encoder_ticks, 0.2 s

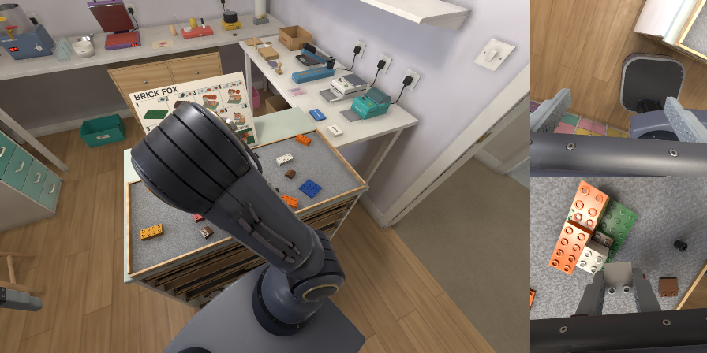R joints -57 46 -64 101 24 58 71, 453 -141 108, 0 0 -100, -99 -12 0, 30. L joints -1 -6 0 109 -20 78 5, 328 291 234, 0 0 -100, 0 -100 0, 110. Torso joints 534. Base. Head -40 52. Camera 29 -47 661, 47 -40 -79, -65 -76 0
1395,2571,1317,3195,2325,2708,2858,30,2038,1976,2046,3288,1815,2940,2105,110,534,0,0,2048,1588,2642

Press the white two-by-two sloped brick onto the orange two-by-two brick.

1452,2592,1264,3149,2360,2747,2979,0,2038,1975,2046,3288,1815,2941,2105,110,534,0,0,2048,1589,2642
